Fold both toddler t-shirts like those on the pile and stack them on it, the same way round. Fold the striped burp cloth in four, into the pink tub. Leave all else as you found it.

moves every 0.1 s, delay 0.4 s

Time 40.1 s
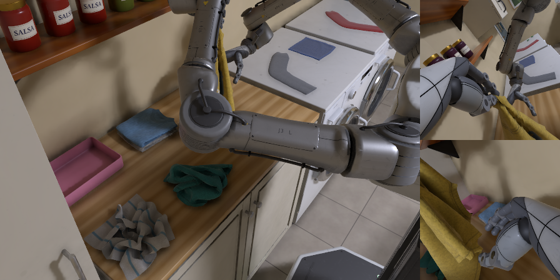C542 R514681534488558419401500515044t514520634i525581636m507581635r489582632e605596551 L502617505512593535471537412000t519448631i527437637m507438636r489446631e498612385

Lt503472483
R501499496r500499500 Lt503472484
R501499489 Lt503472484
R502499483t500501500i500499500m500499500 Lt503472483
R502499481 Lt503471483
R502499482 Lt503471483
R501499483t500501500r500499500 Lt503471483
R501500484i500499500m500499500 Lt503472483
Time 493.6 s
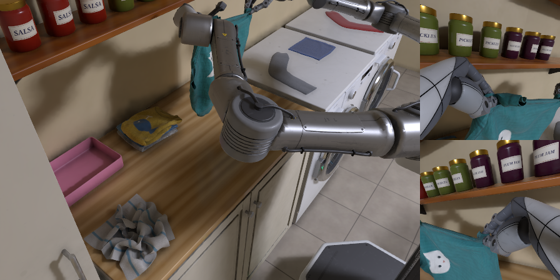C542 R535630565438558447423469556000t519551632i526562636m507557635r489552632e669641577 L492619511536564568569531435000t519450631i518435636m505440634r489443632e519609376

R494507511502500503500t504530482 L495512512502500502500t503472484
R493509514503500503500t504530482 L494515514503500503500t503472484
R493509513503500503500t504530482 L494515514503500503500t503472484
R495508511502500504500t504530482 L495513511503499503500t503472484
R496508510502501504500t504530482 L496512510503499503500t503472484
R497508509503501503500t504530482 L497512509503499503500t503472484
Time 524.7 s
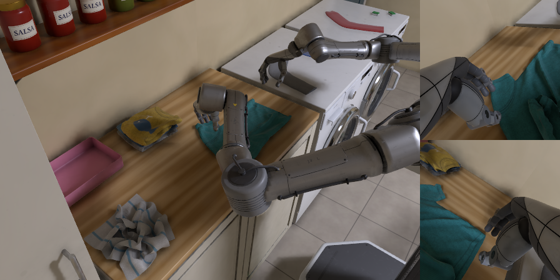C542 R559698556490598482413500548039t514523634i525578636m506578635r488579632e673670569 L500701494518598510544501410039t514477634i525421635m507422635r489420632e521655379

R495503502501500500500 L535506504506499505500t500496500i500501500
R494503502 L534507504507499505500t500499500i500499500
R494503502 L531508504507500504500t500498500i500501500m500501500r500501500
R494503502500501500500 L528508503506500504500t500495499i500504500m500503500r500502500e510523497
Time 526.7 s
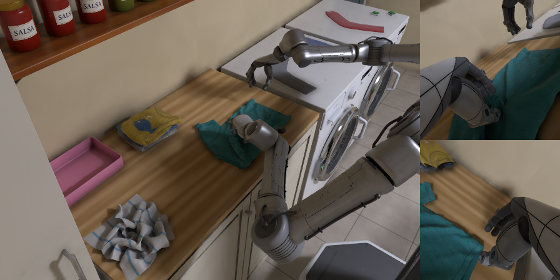C542 R547706561491598484414500550039t514523634i525578636m506578635r488579632e661671565 L529720499498593537542534416030t515472634i525426635m507427635r489425632e541690370

L495499495
L492499494
L490500492
L489499491
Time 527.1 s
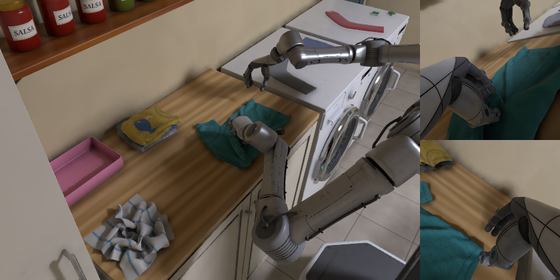C542 R545707561491598485414500551039t514523634i525578636m506578635r488579632e659671565 L528721498498593537542534416030t515472634i525426635m507427635r489425632e541690370

L488499491
L488499492
L488500492
L489499493
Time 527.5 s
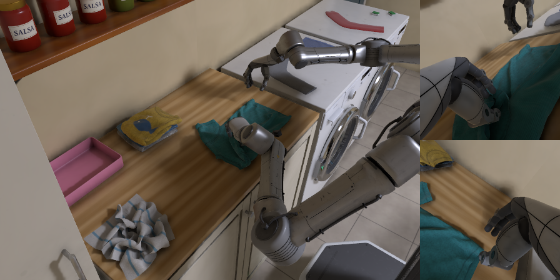C542 R545707561491599485414500551039t514523634i525578636m506578635r488579632e659671565 L525721496498593537542534416030t515472634i525426635m507427635r489425632e540688368

L491499494
L493498496
L494494497
L495488498e492488500
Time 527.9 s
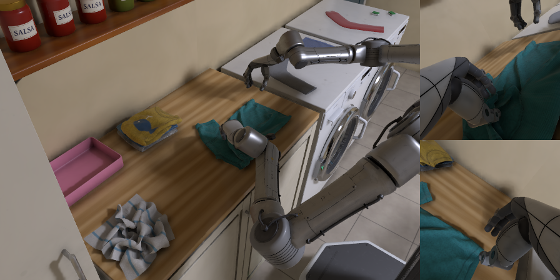C542 R545707561491599485414500551039t514523634i525578636m506578635r488579632e659671565 L519721493498593537541534416030t515472634i525426635m507427635r489425632e539685364

L496482499e490485501
L496479499e490484501
L496478500e490485501
L495481500499500500500t500501500i500499500m500499500r500499500e489483503
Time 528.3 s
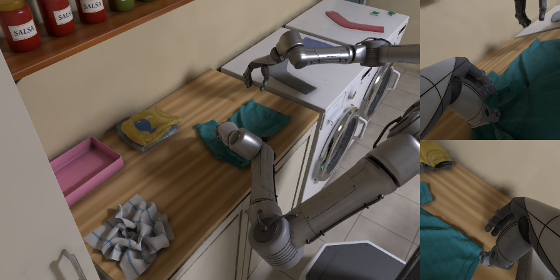C542 R545707561491599485414500551039t514523634i525578636m506578635r488579632e659671565 L515720491498593537542534416030t515472634i525426635m507427635r489425632e538682363

L492484501496500498500
R501499500 L491487502494500495500t500502500i500498500m500498500
L489489503493500494500
L486489503492501494500t500502500i500498500m500498500r500498500
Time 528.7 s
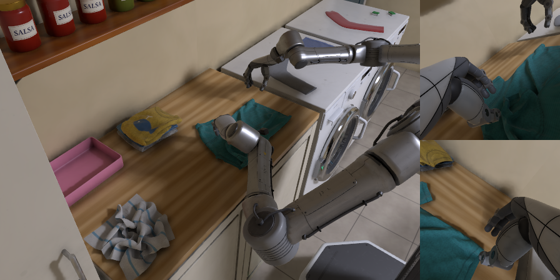C542 R545707561491599485414500551039t514523634i525578636m506578635r488579632e659671565 L513712490498593537542534416030t515472634i525426635m507427635r489425632e534676362

L484489504492501495500
L483490505492500495500t500502500i500498500m500498500
L482491505492500494500
L480492506492500494500t500502500i500498500m500498500r500498500
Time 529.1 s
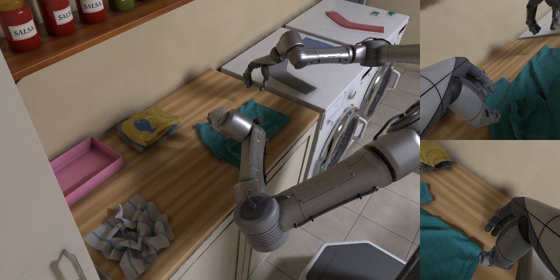C542 R545707561491599485414500551039t514523634i525578636m506578635r488579632e659671565 L509707491503595530543525414033t515474634i525425635m507425635r489424632e527665365

L479494507493500495500
L482496506494501496500
L490496503496500498500
hold
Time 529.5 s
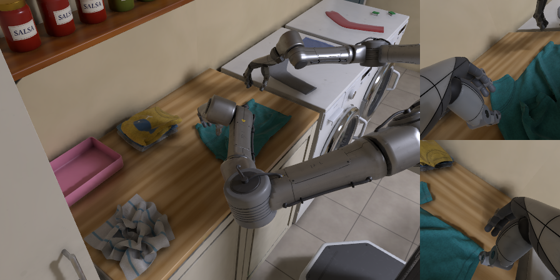C542 R545707561491599485414500551039t514523634i525578636m506578635r488579632e659671565 L501704492512598518544511411037t514476634i525423635m507423635r489422632e521653373

hold
hold
R499502499 L499504515500501501500
R496505499501501500500 L497510530500503502500
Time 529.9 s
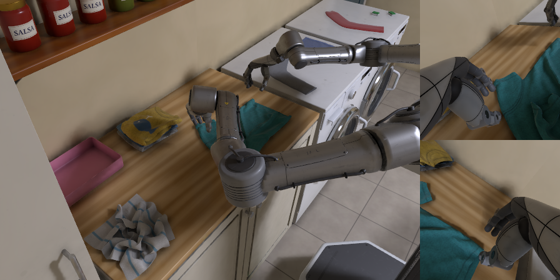C542 R545707561491599485414500551039t514523634i525578636m506578635r488579632e659671565 L494702494519598510544500410039t514477634i525421635m507421635r489421632e519647380

R494507500501501499500 L497512536499503502500
R494506499501501499500 L497511535499502503500
R496505499502501499500 L497509531499502503500
R497505498 L498509528500503503500
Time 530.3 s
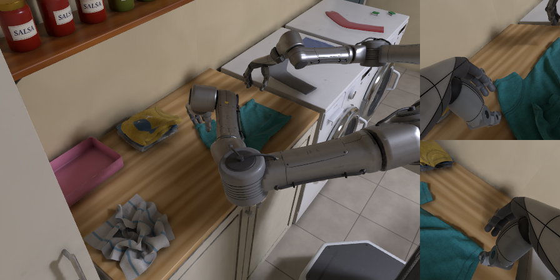C542 R545707561491599485414500551039t514523634i525578636m506578635r488579632e659672564 L494703496518598509544500410040t514477634i525421635m507421635r489421632e518648383

R497506498501500500500 L499509526500503503500
R497507499502501499500 L498510524500503503500
R497507499 L499510520499502503500
R498507499 L500510515499502503500
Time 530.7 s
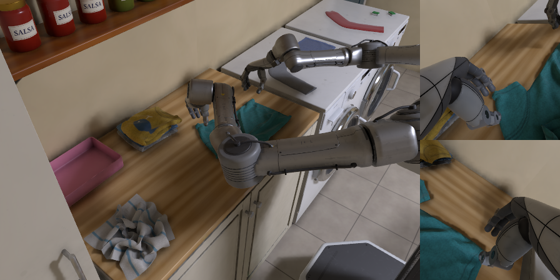C542 R542710561493599487415500552039t514523634i525578636m506578635r488579632e656673563 L491708511516598507540500408040t514477634i525421635m507421635r489421632e519652399

R499507499501501500500 L500509510500503503500
R500507499502501499500 L500508506500503503500
R501507498 L501508502
R501507499 L501509500e503502507
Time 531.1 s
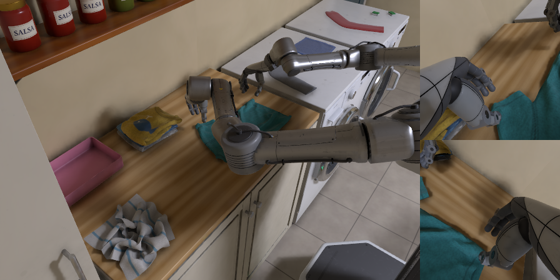C542 R540713561494599489415500553039t514523634i525578636m506578635r488579632e654674561 L490713521513599505536500407040t514477634i525421635m507421635r489421632e521654411

R501507500 L501510499
R501507500 L501508500
R501508499 L502508499
R501508499 L502508499
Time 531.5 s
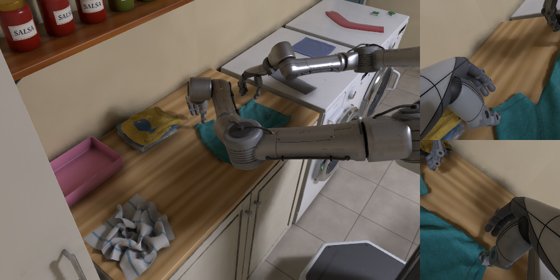C542 R539717561495599491416500554039t514523634i525578636m506578635r488579632e653675560 L489717525510599504533500405040t514477634i525421635m507421635r489421632e523656416

R501509499 L501508499
R501509499 L501507499
R501509499 L501507499
R501508500 L502507499
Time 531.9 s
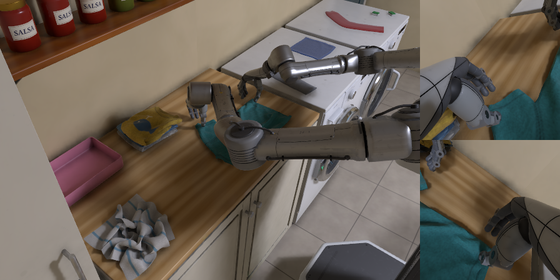C542 R539721561495599491416500554039t514523634i525578636m506578635r488579632e653677559 L489722525510599504533500405040t514477634i525421635m507421635r489421632e523657417

L502504499
hold
hold
hold
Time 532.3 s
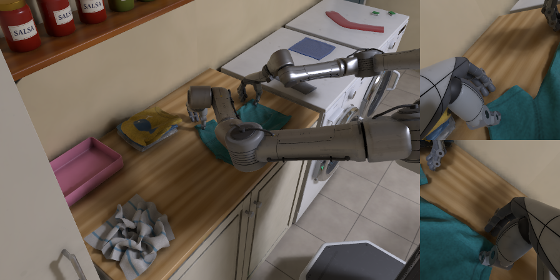C542 R539725561495599491416500554039t514523634i525578636m506578635r488579632e653679557 L489725525510599504533501405040t514477634i525421635m507421635r489421632e524659418

Rm500501500
R501500499t500501500i500498500m500500501r500497500 Lr500502500
R502500499t500506499i500496499m500499499r500494500 L502501498t500495500i500502500m500502500r500506500
R503500499t501514498i500492498m500496499r500494500 L502501497499500500500t501486498i499507499m500504499
R503500499t502523494i499488497m500493498 L502502497t502476494i499513497m500507498
R503500499499500499500t502523493i499487497m500492498r500497500 L502501497t502475492i499514497m500508498r500503500
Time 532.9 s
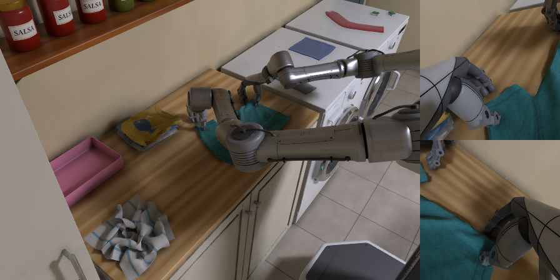C542 R539726561495599491416500554039t514523634i525578636m506578635r488579632e653679557 L489726525510599504533501405039t514477634i525421635m507421635r489421632e524660418

R503500498t502524491i499485496m500491498r500497500 L502500497t501482493i499511497m500508498r500504500
R503499498t500515494i499489497m500492499r500495500 L501500496499500499500t500489496i499508498m500507499r500505500
R503499498t499509497i499492498r500495500 L502500496t498496500r500505500
R503499499t499504499i499493498r500495500 L502500497t498496499i500505499m500504500r500505500
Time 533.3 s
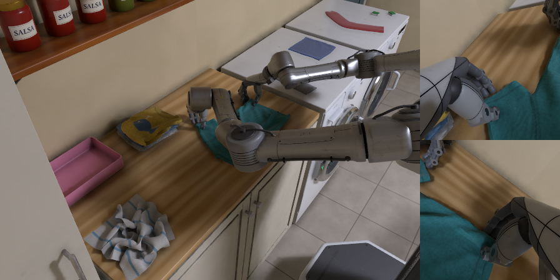C542 R540726561495599491416500554019t516536632i524570634m506574634r488573632e654680557 L489726524510599503533500405021t516464632i524429634m507425634r489426632e524660418

R503499499500500499500t499502500i500494499m500499501r500496500 L502500497t498497500r500505500
R503499498499500499500t499502500m500498501r500496500 L501500496499499500500t499497499i500505499m500503500r500504500
R502499498t499502500r500497500 L501500496t498499501i500504500r500503500
R503499498t499507498i499492498m500497499r500497500 L501500496499500499500t499494498i499507498m500503500r500503500
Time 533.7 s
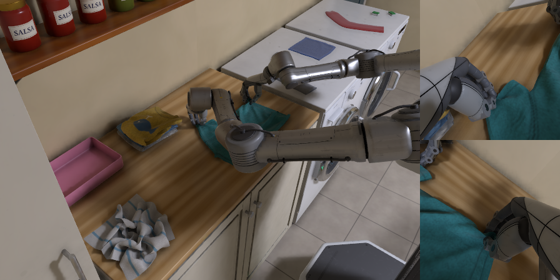C542 R541726560495599490416501554000t519549628i524564633m506565633r488568632e654680557 L490726523510599502532499405000t519448627i523438632m507434633r489431632e524659417

R503500498500500499500t500507498m500497499 L501500496t499494498r500503500
Rt501517493i498486495m500494498r500498500 Lt501484492i498513495m499506498r500503500
R502499499t502522489i497483493m500493497r500498500 L502500497t501485492i498514495
Rt502524487i497481492m499492497e499497502 Lt501482490i498516494m500506498r500502500
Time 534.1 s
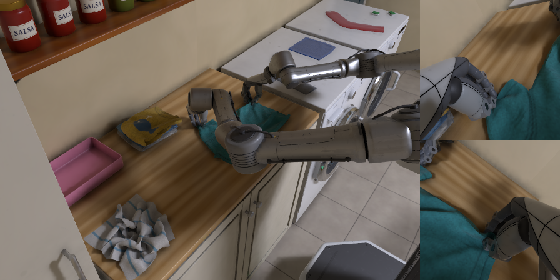C542 R542726560496599490416503554000t518547630i525562634m506564634r488563632e655680558 L490726522510599502533498406000t519449628i524438633m507437633r489436632e524659416

R502499499t502525487i497480492m499492497r500498500 L501500497t501481490i498518493m500505499
Rt502525487 L501500498t501481490i498519492r500502500
R501499499t502525486i497479491m500493497r500498500 Lt501481490m500505499r500502500
Rt503526486m500493497r500498500 Lt501480489i497520491m500505498r500502500
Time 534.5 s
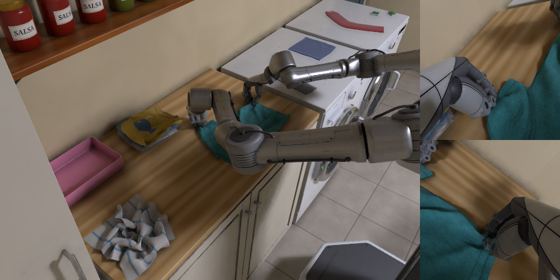C542 R542726559497599490416503554000t519548630i525562634m507561633r488560632e655680558 L490726521511599501533498406000t520446628i524438634m506442632r489439631e524659415

Rt503526486i494479491m500492497r500498500 L502500499499500500500t501480489i497521491r500502500
Rt502525487i491483493r500498500 Lt501480489
Rt503526487m500491497 Lt501480489
Rt503526485i490483492r500498500 Lt501480489i496522491m500502500r500501500
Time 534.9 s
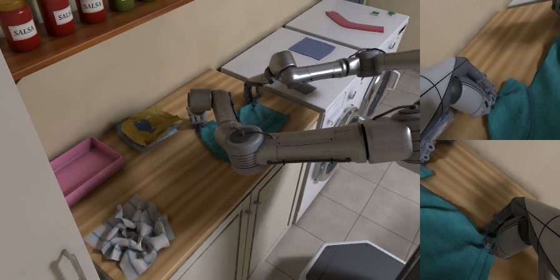C542 R543726559497599490416503554000t519550630i527561635m506559633r488558632e655679558 L490726521511599501533498406000t520445628i524438634m506445632r489441631e523659415

Rt503527485i490482492m500490496r500498500 Lt501480488
Rt503527485 Lt502479488m500503499r500502500
Rt503527485 Lt502479488i496523490
Rt503528484i489481491m499489495r500499500 Lt502479488m500503499
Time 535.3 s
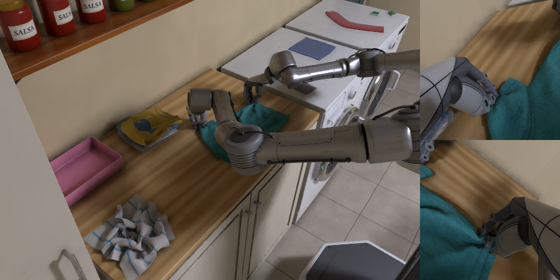C542 R543726559497599490416503554000t519551631i532557635m506559634r489556632e655679558 L490726521511599501533497406000t520444628i526438635m506448631r489443631e523659415

R501499499t502522489i490485493m499491496 L502498499500499500500t502478487
R502496498501500501500t501515494i492488496m499493498 L503493498501498501500t502478487i497524489r500501500
R503494498501500502500t500509497i494489496m499495498 L504489497502497501500t502478487
R504493498501501502500t500510496r500499500 L505486496503497501500t501484492i497521492m499500500
R504492498501501502500t501512495i496486494m500494497 L505485496503497501500t500492496i495515494m500498501
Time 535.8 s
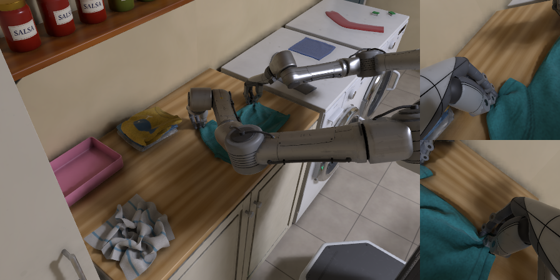C542 R543726559497599490416503554000t519551631i530558635m507558635r489554632e655679558 L490726521511599501533497406000t520444629i524437636m506449631r489445631e523659415

R504493498501500502500t501513494 L505486496502497501500t499497499i496512496m500497502
R503494498501500502500t501514494i495485494 L504487496502497501500t500494498i497514495r500501500
R503494498502500502500t501514494 L504487497502497501500t500489495i497516494m500499501e498496495
R503493498502501502500t501515494i495484494m500493497 L504487497502497500500t501485492i496518492m500501499
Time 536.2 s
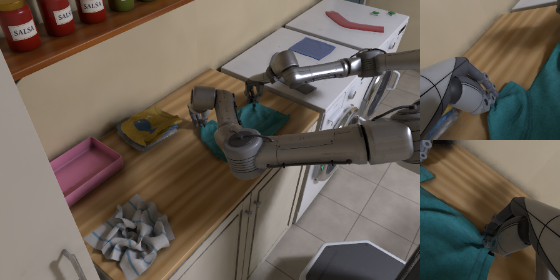C542 R544724558495599491416501555000t519550632i527560636m506558635r489553632e657679559 L491722520510599504537500407000t520444629i527438636m506450631r489446631e522659411

R503493497501501502500t501516493 L504486497502497500500t501482490i496521491m500502499
R503495498501500502500t501517493i497483493 L504490497502497501500t502479488i496523490m500503499r500498500
R502497499t501518492i496482493r500499500 L502494498t502476485i496525488m500503498
Rt502519491i496482492m499492496 Lt501483491i494519492m500501500
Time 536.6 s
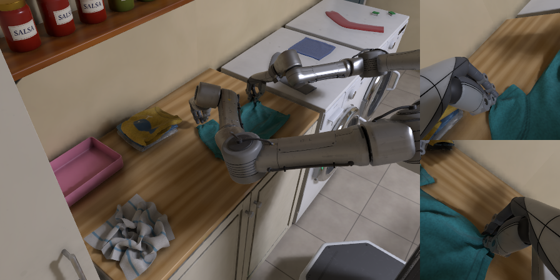C542 R545722558492599493417497555000t519550632i526561637m506558635r489552632e659680559 L493716519508599508541504409000t520445630i525438636m506449632r489447631e521658406

Rt502519491i496481492 Lt501494497i493509497m500498501
Rt502520490 Lt500502500i495507498m500496502
Rt502521490i495480492 Lt498510503i497503500m500494503
Rt502521490m500491496 Lt498512503i498503500
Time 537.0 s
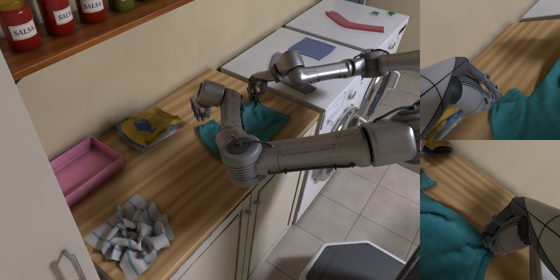C542 R545720558490599494417494555000t519550632i526561637m507558635r489552632e660680559 L493713518507599510544506410000t521441628i530443635m506451631r489445631e521658404

Rt502522489 Li498502500
Rt502523488
Rt502524488i491482492m499490495
Rt503525487
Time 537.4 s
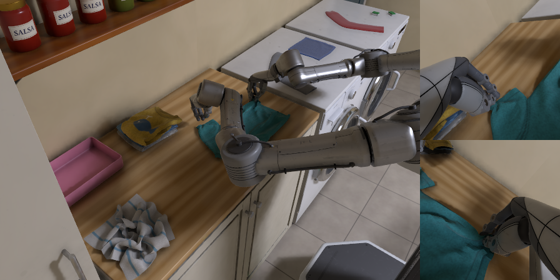C542 R545720558490599494417495555000t519550632i530558636m506557635r489551632e660680559 L493713518507599510544506410000t520446630i528440637m506447633r489445631e521658404

Rt503526487 L501499501500499500500t499503501i501500500m501498501r500498500
Rt503526486i491481491 L500499502499497500500t499505501i501497501m501496501r500496500
Rt503527486 L499500502499496500500t498510502i500492501m500492501r500491500
Rt503527485i493478490m500489494 L500500503499496499500t499505501i499497499m500497500r500496500
Rt503528484i497474488 L500501503500496499500t499505501i499494500m500495500r500495500
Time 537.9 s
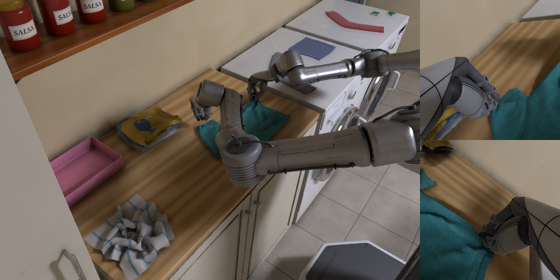C542 R545720558490599494417495555000t519550632i530558636m506557636r489551632e660680559 L493713518507599510544506410000t518453632i526442637m506445634r489445631e521658404

Rt503529484i498473488 L500501502500496500500t500502500i499499499m500498500r500498500
Rt503530484i497473488m499489494 L500502501499496500500t499505500i499496499m500495500r500495500
Rt504530483 L499502501499497500500t500502500i500500499m500499500r500498500
Rt504531483i494473488 L499502502499497500500t499503501i500497499m500496500r500496500
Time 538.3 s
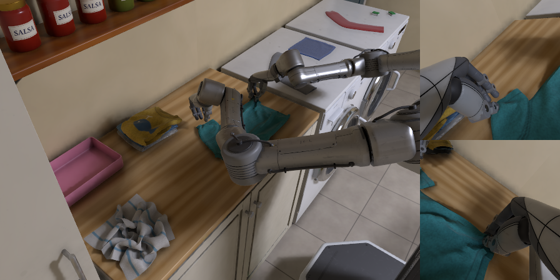C542 R545720558490599494417495555000t519550633i522562637m506557635r489551632e660680559 L493714519507599509549504413008t517461633i526437637m506438635r489438631e521658406

Rt504531482m498488494 L500503502499496500500
Rt504532482 L501503501499496499500t499505501i499495500m500494500r500494500
Rt504532482 L501503500499496500500t500501500i500499500m500499500r500499500
Rt504532482 L500503501499496500500t499503500i500497500m500497500r500496500
